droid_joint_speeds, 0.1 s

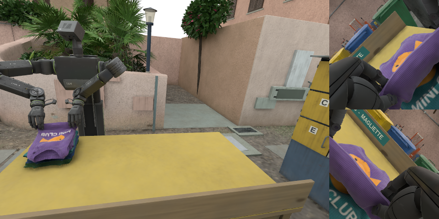R joints 91 49 -120 130 13 -60 94, 470 -133 909, 24 7 -97, 93 29 25, 1, tips 16 32 104, 18 47 106, 6 45 106, -11 39 103, -23 40 92. L joints 101 17 -131 127 25 -80 130, 451 15 909, 25 -2 -97, -97 4 -25, 2, tips 18 -32 104, 21 -48 106, 4 -46 106, -11 -40 102, -23 -41 92. Torso joints 732. Base. Camera 1374 327 1329, -92 22 -32, 21 98 7

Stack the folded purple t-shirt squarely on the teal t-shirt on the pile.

[-0.19, 0.02, -0.04, 0.03, -0.33, -0.08, 0.11, 1.00, 0.000, 0.000, 0.000, 0.000, 0.000, 0.000, 0.000, 0.000, 0.000, 0.000, 0.000, 0.000, 0.000, 0.000, 0.000, 0.12, -0.38, -0.35, 0.00, -0.03, -0.02, 0.51, 1.00, 0.000, 0.000, 0.000, 0.000, 0.000, 0.000, 0.000, 0.000, 0.000, 0.000, 0.000, 0.000, 0.000, 0.000, 0.000, 0.005, 0.000, 0.000, 0.00]
